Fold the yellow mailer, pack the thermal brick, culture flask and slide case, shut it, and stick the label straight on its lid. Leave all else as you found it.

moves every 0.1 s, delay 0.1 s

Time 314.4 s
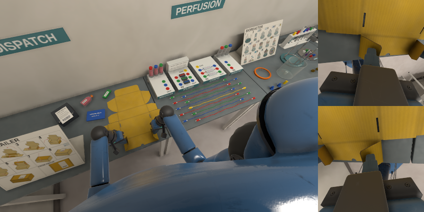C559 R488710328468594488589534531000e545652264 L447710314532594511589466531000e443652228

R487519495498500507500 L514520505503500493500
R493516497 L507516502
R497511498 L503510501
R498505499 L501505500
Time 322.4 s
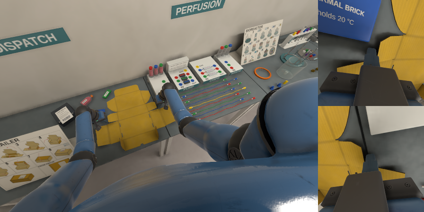C559 R495720385471596504590526535000e532640308 L405720353520596521593475528000e424640271

R491487497 L509488504
R486480495 L514481505
R481478492 L521478506
R474481489 L528481508
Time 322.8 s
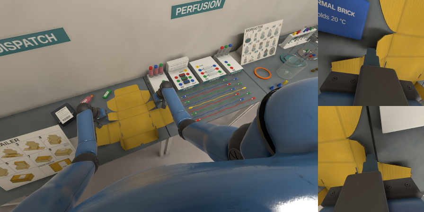C559 R491713384471596505590525535000e531641306 L409713355519596522593475528000e426641270

R470485488499499501500 L531485510500501499500
R469491488498499503500 L532491510501501497500
R469498488497499505500 L532498510501501494500
R469507489495499506500 L531507510500501492500
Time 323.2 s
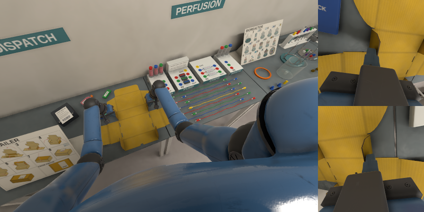C559 R478708378468595503589529535000e528642303 L423708359522595522592472527000e431642269

R472515490493499507500 L528514510499501490500
R479519493492499507500 L521519508498501490500
R486520496493499505500 L513520506497501491500
R492516498493500502500 L507517503496500494500
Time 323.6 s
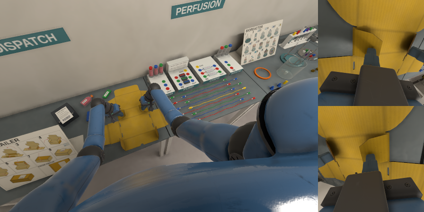C559 R467715374459591493585541533000e524638308 L433715363536592519588460527000e431638276

R496511498494500499500 L504511501495500497500
R499505499496500499500 L502505500496500499500
R500500499499500499500 L500500499
R503493500501500497500 L498493498499500503500
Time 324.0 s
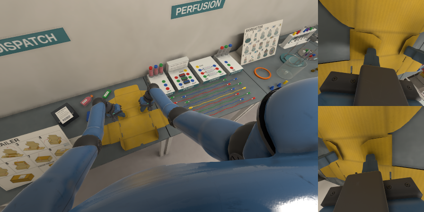C559 R465718374460590486585543530000e520632317 L435718364540591514586458529000e429632285

R507483502502500494500 L494483497498500506500
R513472504504500490500 L488472495497500510500
R517465505505500487500 L483465494495500513500
R518465506505500485500 L482465493495500515500
